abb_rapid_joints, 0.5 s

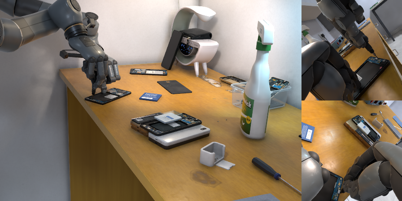R joints 16 0 -42 80 -23 -109 116, 491 -93 59, 1 0 -100, 24 -97 0, 0, tips 20 41 122, 24 52 123, 6 57 124, -14 43 56. L joints 37 11 -35 49 100 -60 -93, 547 -53 16, 0 -47 -88, 1 88 -47, 0, tips 23 -44 81, 23 -39 120, 6 -44 75, -13 -40 67. Torso joints 722. Base. Camera 20 -1060 377, 54 78 -32, 83 -56 4
T_ROB_R: MoveAbsJ [15.7,0.2,-41.6,80.2,-22.5,-109.0,115.9], vmax, fine, tool0;
T_ROB_R: g_MoveTo 0.0;
T_ROB_R: Set_thumb [20.3,40.6,121.8];
T_ROB_R: Set_index [23.9,51.7,123.0];
T_ROB_R: Set_middle [5.6,56.6,124.5];
T_ROB_R: Set_ring [-13.6,43.1,56.3];
T_ROB_L: MoveAbsJ [37.2,10.9,-34.5,49.2,100.3,-59.9,-92.6], vmax, fine, tool0;
T_ROB_L: g_MoveTo 0.0;
T_ROB_L: Set_thumb [23.5,-43.8,80.7];
T_ROB_L: Set_index [22.8,-39.0,119.8];
T_ROB_L: Set_middle [5.6,-43.7,75.0];
T_ROB_L: Set_ring [-13.1,-40.5,66.6];
Set_torso [722.3];
Set_base [0.0,0.0,0.0];

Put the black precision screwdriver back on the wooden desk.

T_ROB_R: MoveAbsJ [15.1,1.9,-42.6,83.6,-22.6,-108.6,111.9], vmax, fine, tool0;
T_ROB_R: Set_thumb [20.3,58.5,114.8];
T_ROB_R: Set_index [22.9,43.5,119.3];
T_ROB_R: Set_middle [5.6,40.6,116.5];
T_ROB_R: Set_ring [-13.5,43.2,56.3];
T_ROB_L: MoveAbsJ [37.5,10.3,-34.4,47.4,100.4,-59.9,-93.9], vmax, fine, tool0;
T_ROB_L: Set_thumb [23.5,-43.9,79.9];
T_ROB_L: Set_index [22.9,-35.5,117.8];
T_ROB_L: Set_middle [5.6,-43.6,75.6];
T_ROB_L: Set_ring [-13.1,-40.5,66.5];
